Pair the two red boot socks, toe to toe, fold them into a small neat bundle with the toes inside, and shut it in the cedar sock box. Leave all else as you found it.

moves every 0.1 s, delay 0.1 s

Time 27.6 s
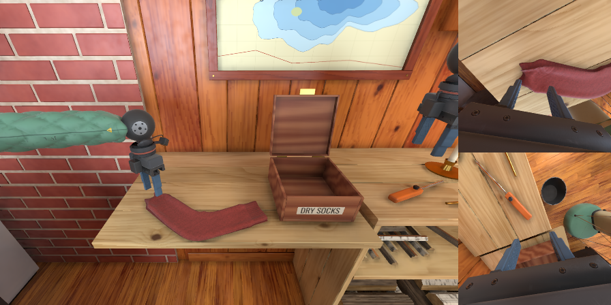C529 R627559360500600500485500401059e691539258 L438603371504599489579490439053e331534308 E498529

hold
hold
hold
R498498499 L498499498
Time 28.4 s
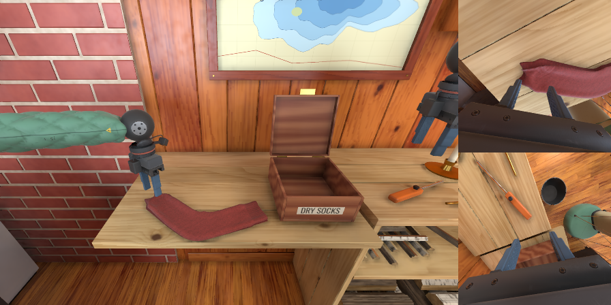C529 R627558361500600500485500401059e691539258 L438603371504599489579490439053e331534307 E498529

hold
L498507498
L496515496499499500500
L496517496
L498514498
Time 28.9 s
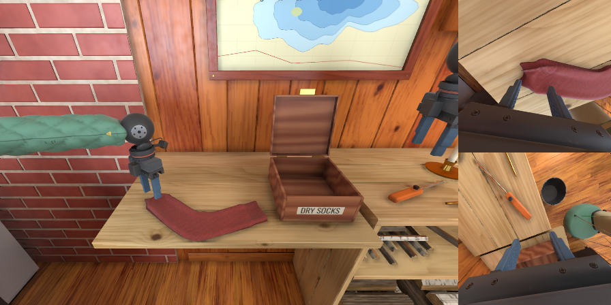C529 R627559361500600500485500401059e691539258 L437606370504599488579489440053e330536307 E498529

L499514498
L499512498501500500486
L501506497e504501505
L504502495500500500490
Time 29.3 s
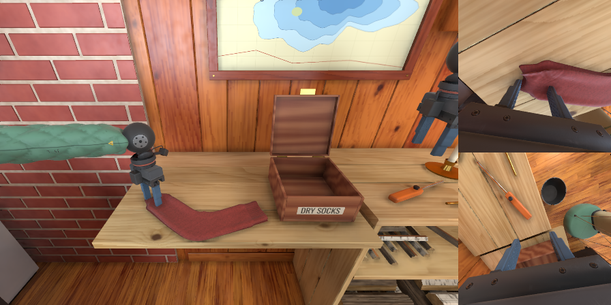C529 R627559361500600500485500401059e691539258 L437612370504599488579490440050e330539308 E498529

L506501495500500500490
L506501494500500500490
L506501494499500499490
L505501494499500499490
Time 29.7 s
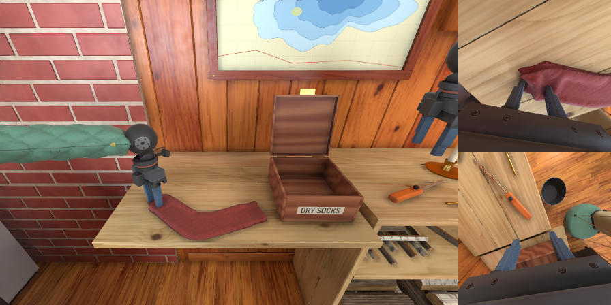C529 R627558361500600500485500401059e691539258 L439613368503599489579491440035e331538309 E498529

L505501494500500499490
L505501494500500500490
L503501496500500500490
L501501498500500500490
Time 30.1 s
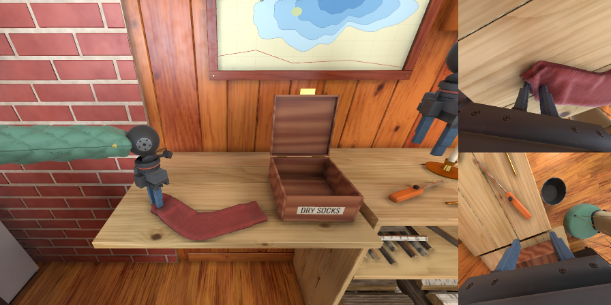C529 R627558361500600500485500401059e691539258 L441613366504599488579490440021e332538310 E498529

L500501498500500499490
L500499498500500500494
L501491497500500500494
L505482495500500500494
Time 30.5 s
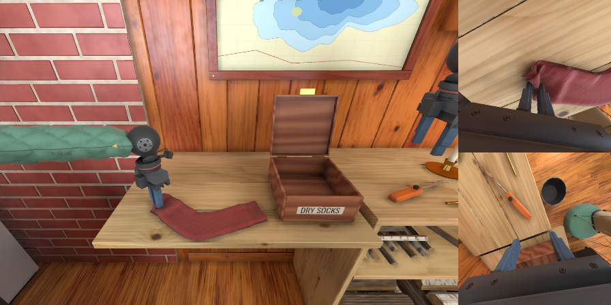C529 R627558361500600500485500401059e691539258 L442613366504599488579490440011e332538310 E498529

R499498498 L509473493e507487505
L512469492500499500500e510483507
L517467490499495502500
L522468489499490503490
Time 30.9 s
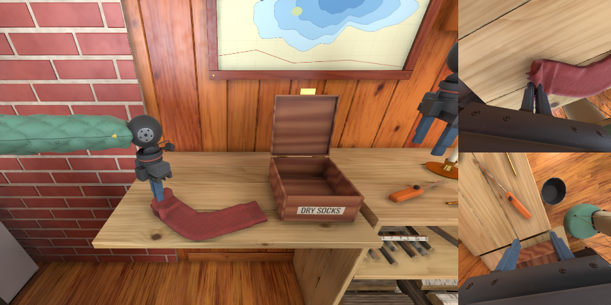C529 R627558360500600500485500401059e691539258 L446603364504599488580490440006e334533310 E498529

L527469489499487504500
L529471489498486504500e525477520
L530471488498485504500e526475519
L530471488498485504500e527475518
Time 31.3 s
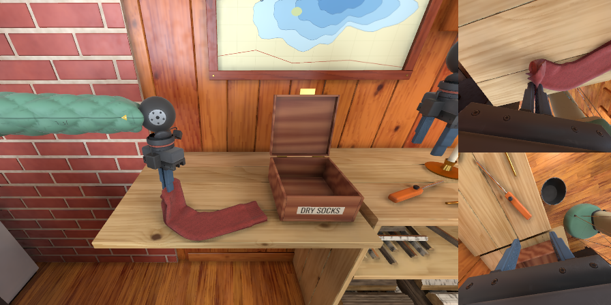C529 R627559361500600500485500401059e691539258 L457590359500599487589494455005e341524316 E498529

L532474488498485504500e529477519
L534479489498484504500e533478521
L534489491500484503500e532483520
L534497493501483502500e530487519
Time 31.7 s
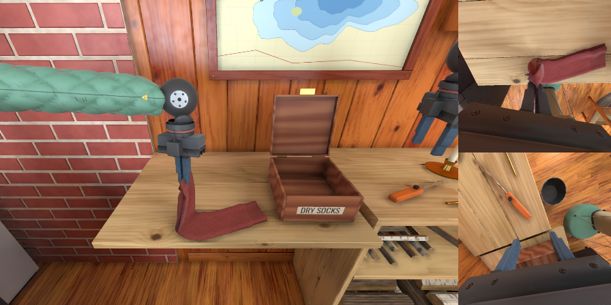C529 R626558360500600500485500401059e691539258 L471580355497599484597499477005e353512323 E498529

L533507496502482501500e529492519
L531514498503482500500e528496519
L532521498503482499500e529499520
L532524499503482499500e532501521
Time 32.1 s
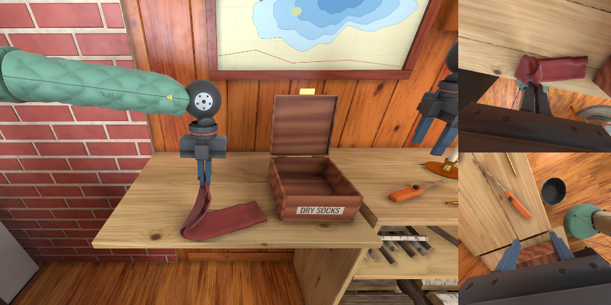C529 R626558360500600500485500401059e690539258 L485582353499599486600502502005e365507330 E498529

L530525500504483500500e531502520
L528526500504484500500e532504520
L523523499503489500500e526504517
L517520499501494499500e522508515
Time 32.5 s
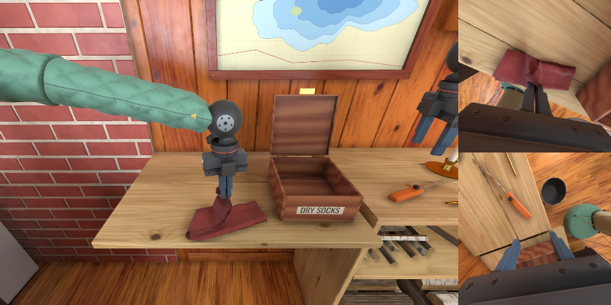C529 R626558360500600500485500401059e690539258 L498594353502600490596501527005e377507337 E498529

L513520499
L512521499
L511520499
L509516499
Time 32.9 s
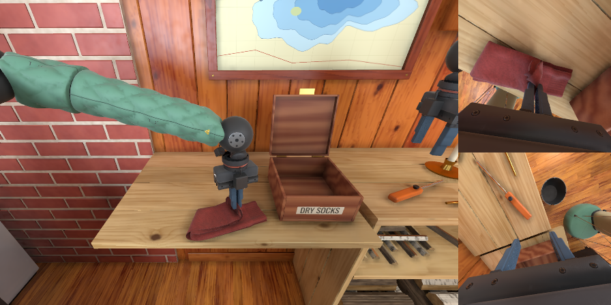C529 R626558360500600500485500401059e690539258 L505603353503600491595500532005e384510343 E498529

L504509499
hold
hold
hold
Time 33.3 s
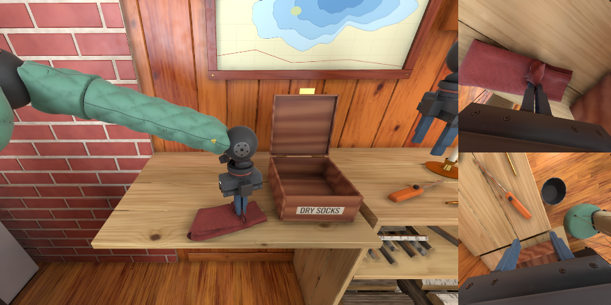C529 R626558360500600500485500401059e690539258 L508608353503600491595500532005e387513345 E498529

L497498498500500500510
L495497498500500500517
L493497497
L492497496e498497498
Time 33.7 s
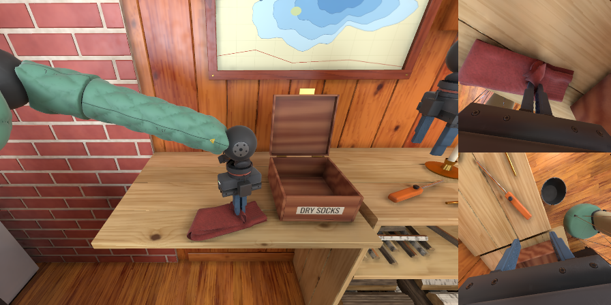C529 R626558360500600500485500401059e690539258 L507608353503600491595500532015e386512345 E498529

L488496495e494498496
L484493494501500500504
L483489494
L486483494500500500509
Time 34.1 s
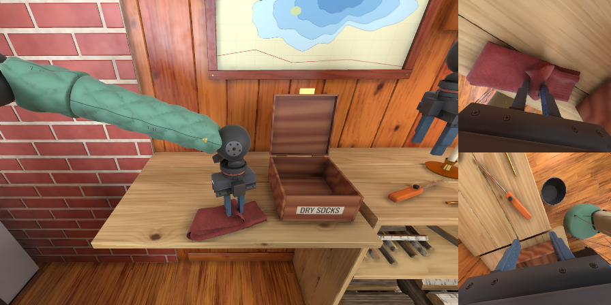C529 R626558360500600500485500401059e690539258 L502606351503600492595500532026e382511342 E498529

L496476498
L507473502499500501507
L520482505498500502500e526493510
L530495507497500503505e538498518
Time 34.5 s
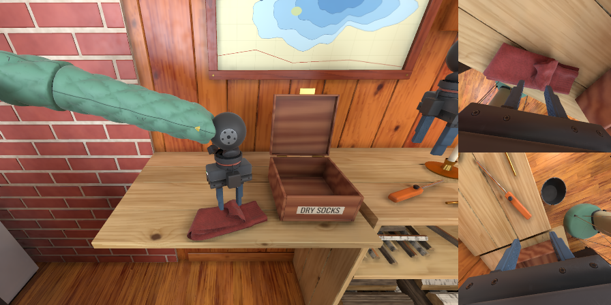C529 R626558360500600500485500401059e691539258 L501597351502600491595501532042e379507339 E498529

L534503509496500503500e544504521
L532506509496499503503
L527506507497499502500
L520503504498500502500
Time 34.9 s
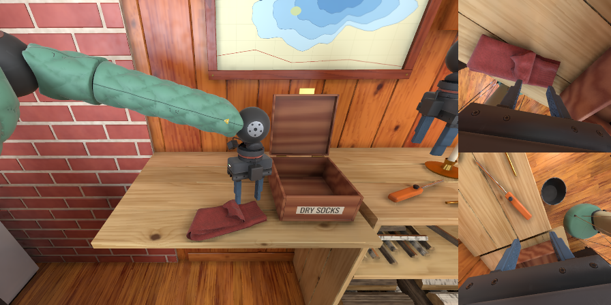C529 R626559360500600500485500401059e690539258 L514598355498599486594507532050e395507346 E498529

L510501502
hold
L499499499
hold
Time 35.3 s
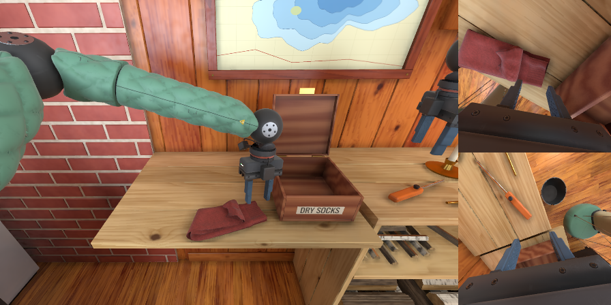C529 R626558360500600500485500401059e690538258 L520599356496599484594509532050e402508348 E498529

L499500499
L498506499499499499500
L497513499497498499503
L496518499496498498500e500518507
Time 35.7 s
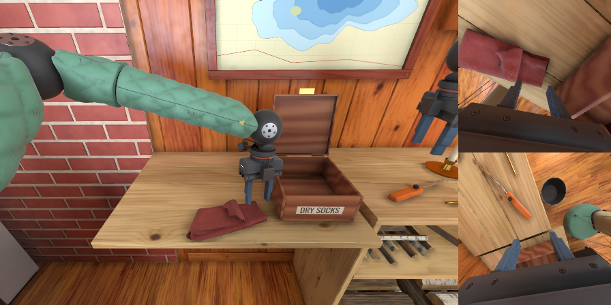C529 R626558360500600500485500401059e690538258 L520600356496599483594509533050e401509349 E498529

L496519499496498498500
L497517498497498499500
L499513498
L500512499
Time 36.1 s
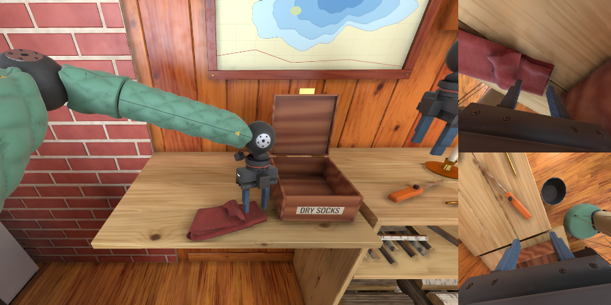C529 R626558360500600500485500401059e690538258 L519608356499597478593509535052e400515351 E498529

L500511499500500500489
L497506499
L494502497500500500479
L492502496
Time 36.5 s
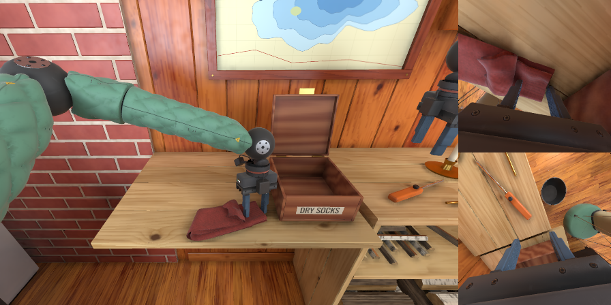C529 R626558360500600500485500401059e690539258 L519612356499597477593509535044e400518352 E498529

L492501496500500500490
L491501496
L492501496500500501490
L493501496500500501490
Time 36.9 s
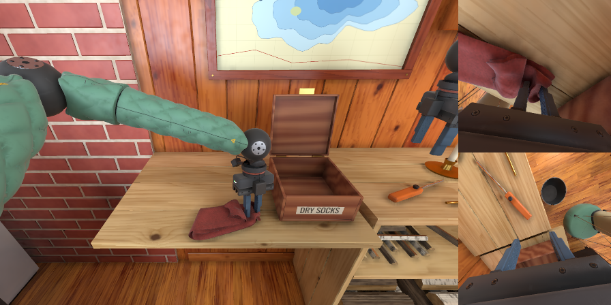C529 R626558360500600500485500401059e690538258 L516612355500597478593508535022e397518351 E498529

L494502497500500500494
L493501497500500500494e498501500
L492502496
hold
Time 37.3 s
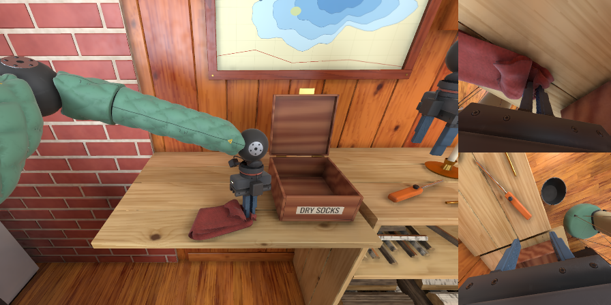C529 R626558360500600500485500401059e690539258 L514612355499598478593509535008e396517350 E498529

hold
hold
L498500498
L496491497
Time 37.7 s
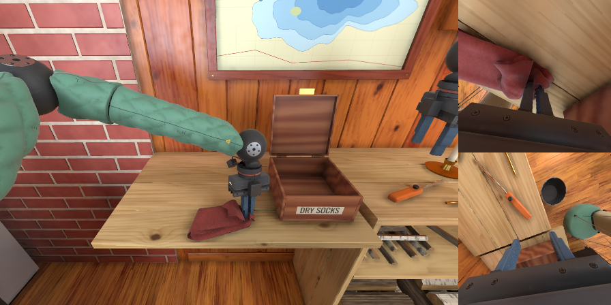C529 R626558360500600500485500401059e690538258 L513612354499598478593509535008e395517350 E498529

L493480496
L489471495
L484468494e486487490
L479467493e481486487
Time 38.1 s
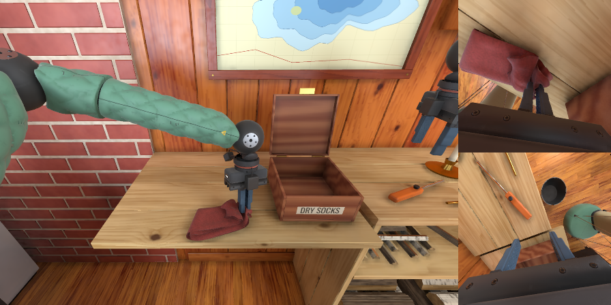C529 R626558360500600500485500401059e690538258 L510604353499597478593509535008e391514347 E498529

L475469492e479488486
L471478492501501503500e482490487
L468487493503501506500e487487487
L468500493506502511500
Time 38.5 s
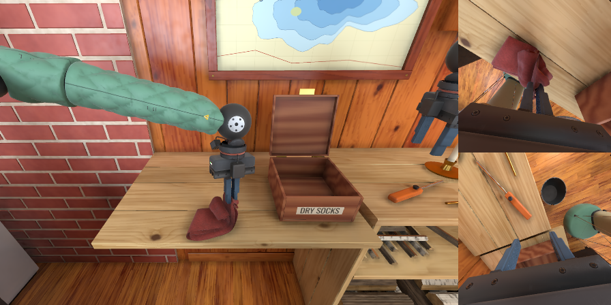C529 R626558360500600500485500401059e690539258 L499594350496598479593511535008e382507340 E498529

L470510495508502514500
L475517495507502513500
L479518496506502509500
L484518496503501505500e504502504
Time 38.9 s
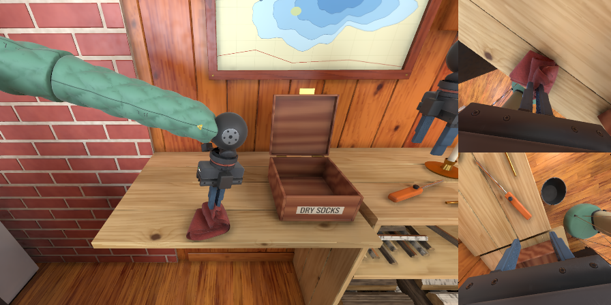C529 R626558360500600500485500401059e690539258 L487598348479597489591524534008e381501337 E498529

L488515496501500502505
L492509496
L495502497500500500510
L496498498
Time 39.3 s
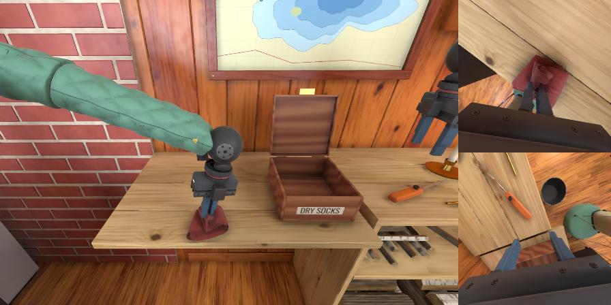C529 R626559360500600500485500401059e690539258 L483604347476597491590526534017e381502337 E498529

L496498498500500500507
L496498498
L495498497
L490498495
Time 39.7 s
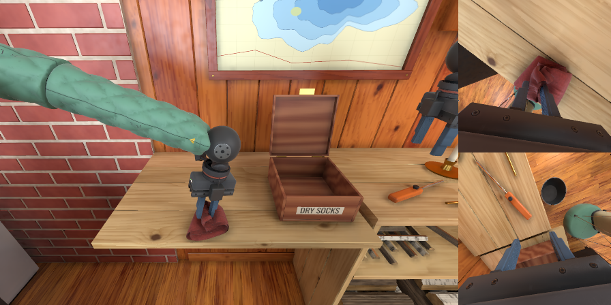C529 R626559360500600500485500401059e690539258 L482604347476597491590526534025e379502337 E498529

L484498493
L480498492
L480496492501500499518e483501490
L485491494502500495500e479500486
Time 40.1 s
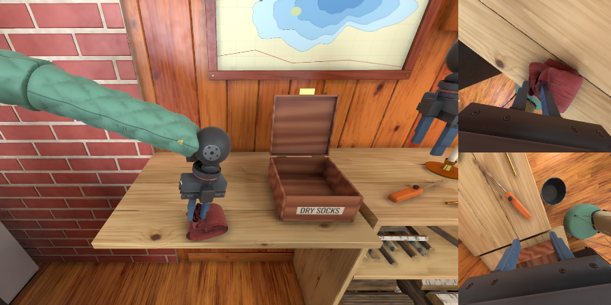C529 R626559360500600500485500401059e690539258 L475603344476597491591525534025e373503333 E498529

L492485496503500491540
L500480499505500487536
L507478501505500486540
L516480501504500488500
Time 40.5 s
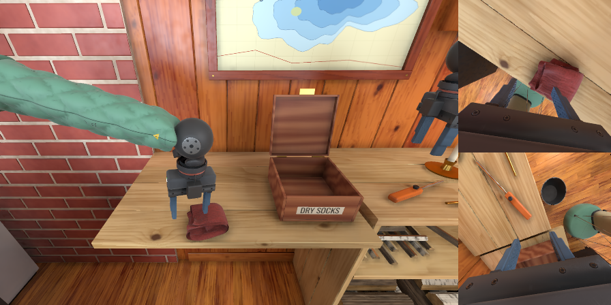C529 R626558360500600500485500401059e691539258 L474597343490599497593510535081e362503326 E498529

L522485501503500492519e508500505
L526491501e518495512
L522496500e520496514
L513499499
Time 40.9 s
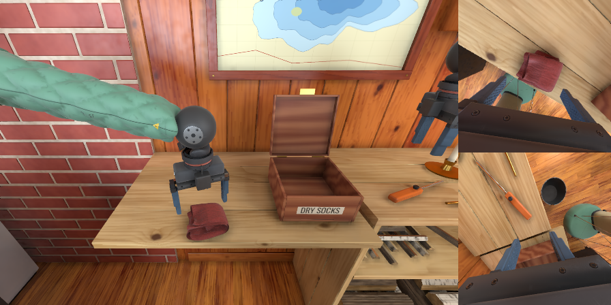C529 R626559361500600500485500401059e691539258 L483592344500600500594500535110e362502325 E498529

L503499498500500499500
L498499498
hold
hold
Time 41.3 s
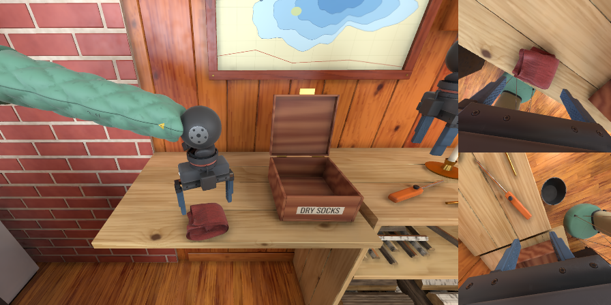C529 R626558360500600500485500401059e691539258 L485592344501600500594499535110e364502327 E498529

hold
hold
L497509504
L495519508
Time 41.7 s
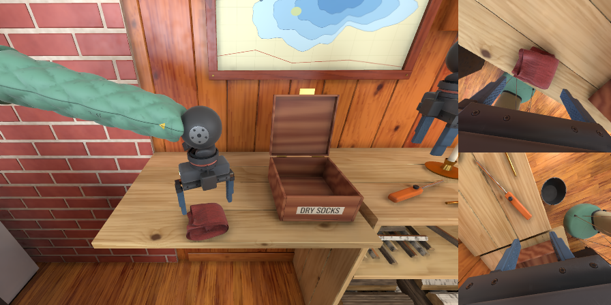C529 R626559360500600500485500401059e690539258 L485592344501600500594499535110e364502327 E498529

L494526510e504515511
L495526508
L497525504
L499523501501500501500
